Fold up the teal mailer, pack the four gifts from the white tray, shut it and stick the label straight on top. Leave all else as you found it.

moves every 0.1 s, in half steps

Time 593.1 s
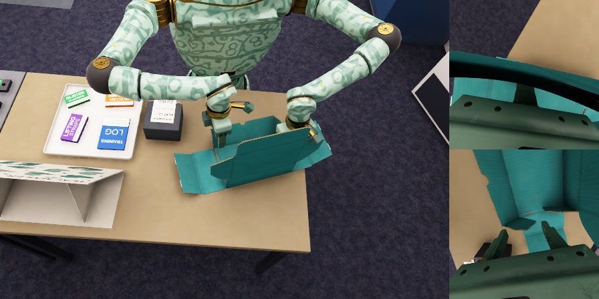C562 R509721379502600498532498405070e436664387 L570731369508596473404500471000e623657424

R490528500503478504500
R498520498
hold
R502504500
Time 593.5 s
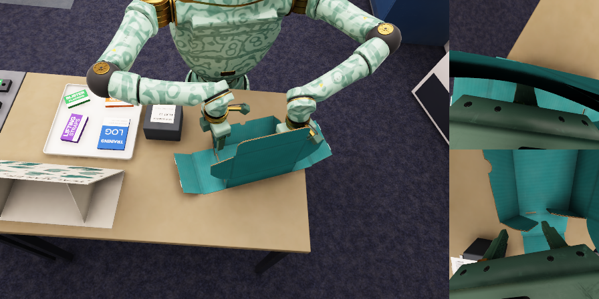C562 R507725379500600500541499409070e435667388 L570731369508596473404500471000e623657424

hold
hold
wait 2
R501502496
hold
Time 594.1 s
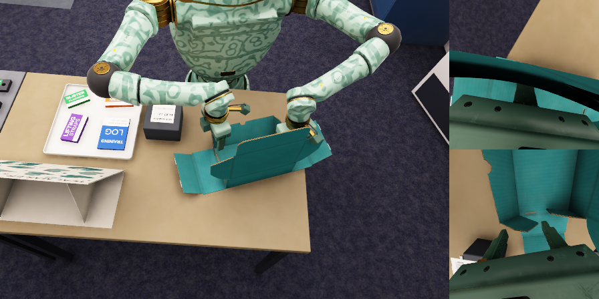C562 R507725379500600500541499409070e435667387 L570731369508596473404500471000e623657424

hold
hold
R507514495
R512524488500498500500
R513520478
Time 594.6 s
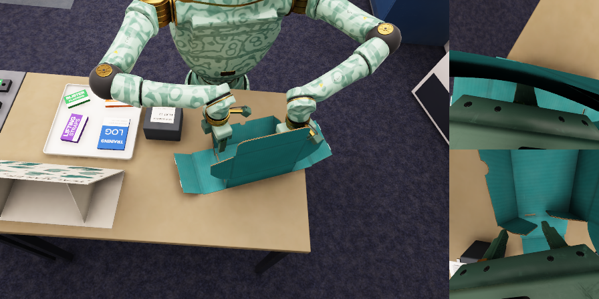C562 R508727378500600500541500409070e437669387 L570731369508596473404500471000e623657424

R511508468
R510508462
R512512460500500500500
R510516462
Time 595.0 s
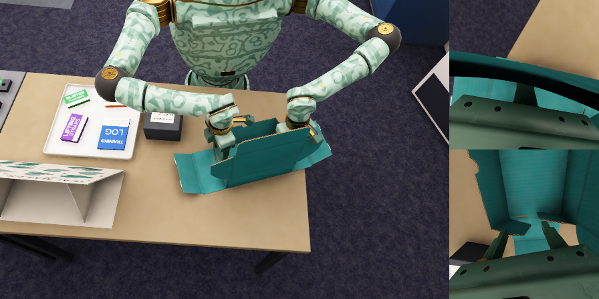C562 R511728371500600500541500409070e440671386 L570731369508596472404500471000e623657424

R510520464
R508524472
R505526483
R503524493
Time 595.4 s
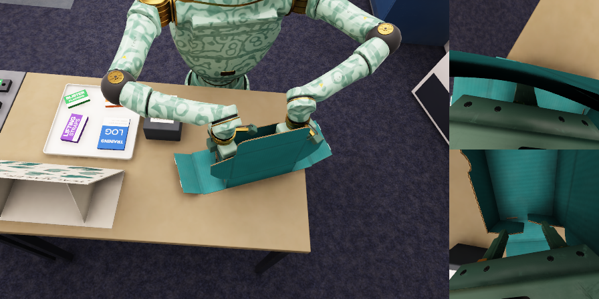C562 R512731365500600500542500409070e443672386 L570731369508596472404500471000e623657424

hold
hold
hold
R498518500498506500500
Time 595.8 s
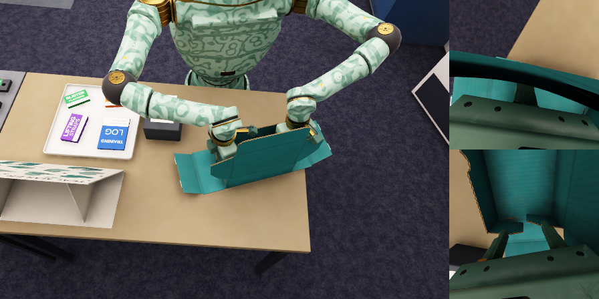C562 R513731365500600500542500409069e444673385 L570731369508596472404500471000e623657424

R496518501498512498500
R496518501500516498500
R498518500500516498500 L500522500
R500518500500512498500 L500508500
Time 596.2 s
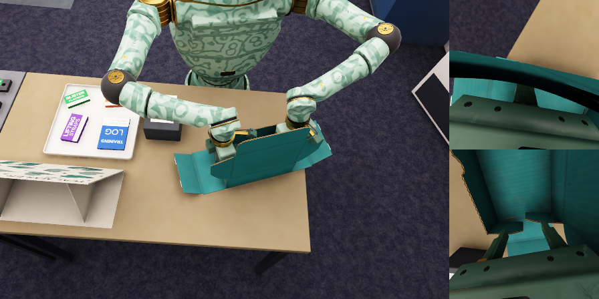C562 R512731364500600501533501405069e443672386 L570730369508596473404500471000e623657423

R500516502 L500490502
R498514502 L501458504509500503500
R498512502498502500513 L505428507515500506500
L534434525517500505500
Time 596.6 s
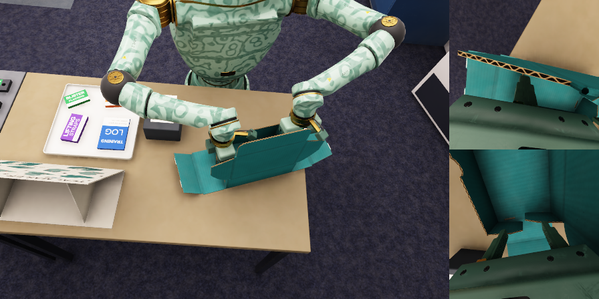C562 R512730364500600500531500405082e443672386 L571720371506598480404500472000e623652425

R500510502 L570460545519500505516
L594480558519500507500
L601486563519498507500
L604494564519498505500
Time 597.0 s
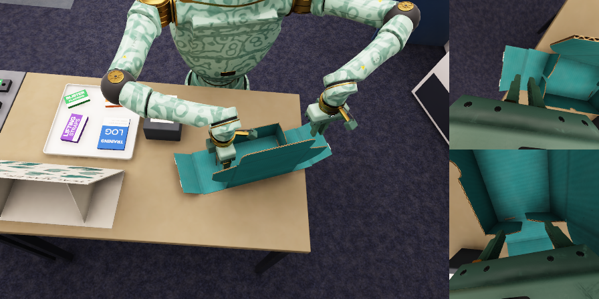C562 R512730364500600500531500405082e443672386 L588716382502600491404499471016e637650439

L599508559519500505500
L595536547513500504500
L584566533505500505500
L566582522501500504500
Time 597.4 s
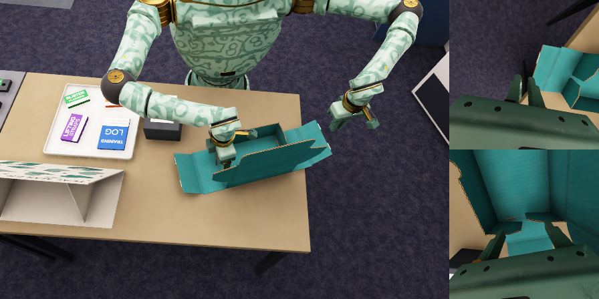C562 R512730364500600500531500405082e443672386 L610725392497600499404497471016e647657453

L545584513499500504500
L521582505499500504500
L504580501497500505500
L498554498
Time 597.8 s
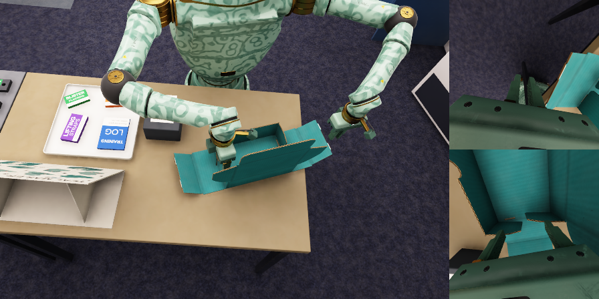C562 R512730364500600500531500405082e443671386 L614743394494600498405493471016e650666456

L498526498
L498510498500500500500
hold
L500500500
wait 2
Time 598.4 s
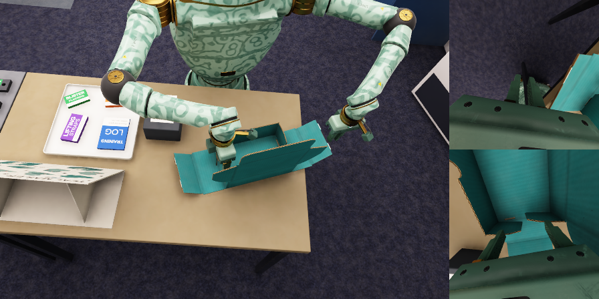C562 R512730364500600500531500405082e443672386 L614744393494600498405493471016e649668456

hold
hold
L500502498
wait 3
R498516502495500509500 L485500494
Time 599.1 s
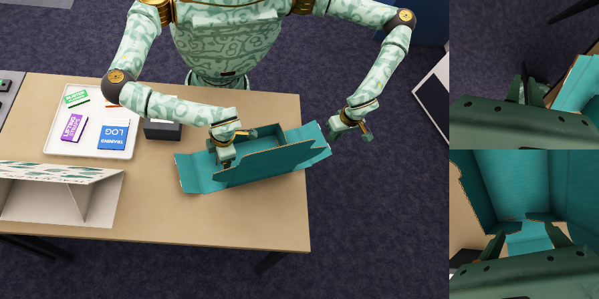C562 R512730364500600500531500405082e443672386 L614745393494600498405493471016e649668455

R498516502493500517506 L468500491500500502500e491492479
R498516502494500523500 L462498490499500504500
R496518503495502521500 L466494489497500509500
R498518500496502515500 L466488489495500517500
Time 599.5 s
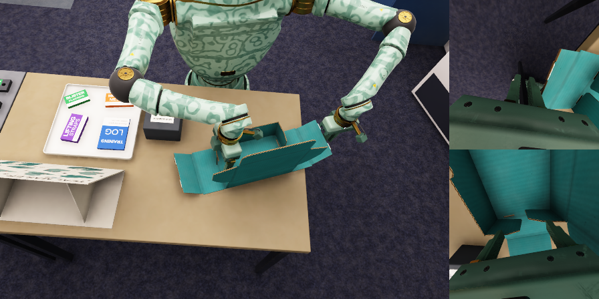C562 R512730364486599495531500405087e450668384 L607744391490599497405490471016e648667452

L470482489493500521500
L481486493496500515500
hold
L498500498
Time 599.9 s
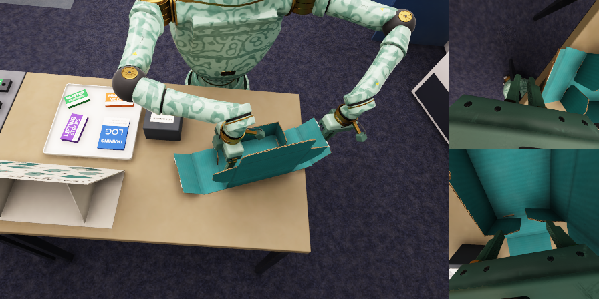C562 R512730364484599494531500405087e452667384 L603741390480598494406479471016e648668453

hold
L495500497499500504500
L476496490492502528500
L455488483486502551500
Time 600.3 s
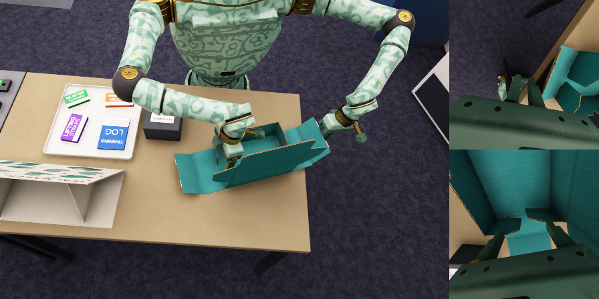C562 R512730364484599494531500405087e452667384 L599741389467594491410466473016e649669455

L450478482481500560500
L455468483481500560540
L450466482485500547540
L444470479489498532540
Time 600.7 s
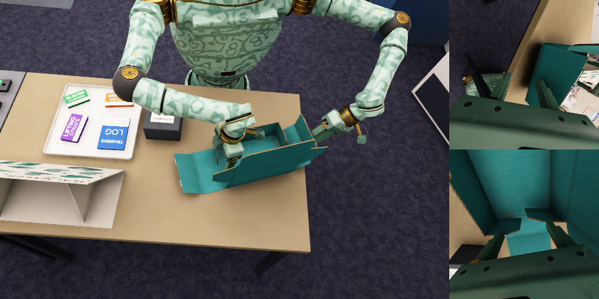C562 R513730364484598494531500405087e452667384 L589734386436574481429433479061e651675461

L433480476495500517518
L431488477499500506507e485496460
L432492479
L436492480
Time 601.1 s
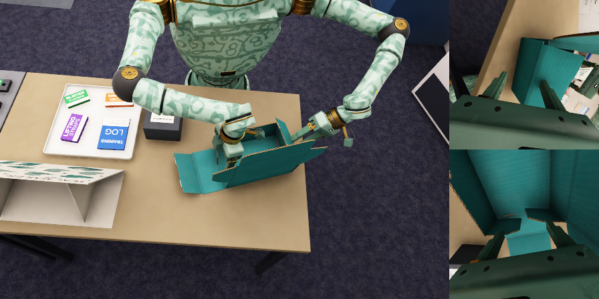C562 R513730364484599494531500405087e452667384 L575731381432570480433429480068e648675454

L443490483501500496500
L453490485
L470494491
hold
